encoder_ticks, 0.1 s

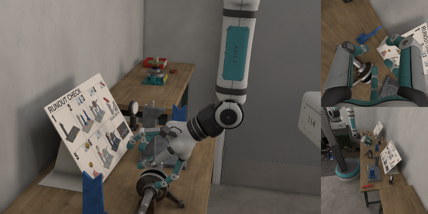R joints 58 52 127 136 52 -89, 439 -350 188, 77 -21 -60, -26 -97 0, 53, tips 0 -35 146, 52 -17 147, 20 28 146, -20 28 147, -71 -23 147. Torso joints 871. Base. Camera 491 546 657, -9 -94 -34, -100 8 3
2710,2643,3487,3596,2643,1036,53,0,-35,146,52,-17,147,20,28,146,-20,28,147,-71,-23,147,871,0,0,2048

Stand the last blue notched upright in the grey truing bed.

2643,2682,3446,3662,2651,1039,53,0,-35,147,52,-18,147,21,28,146,-21,28,146,-71,-23,147,871,0,0,2048
